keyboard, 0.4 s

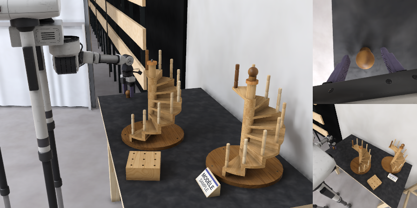R -184 720 2042, 0 100 0, 60 0 -80, 70. Base. Camera 746, 0 36 93, 100 0 0

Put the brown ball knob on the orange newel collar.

> x70
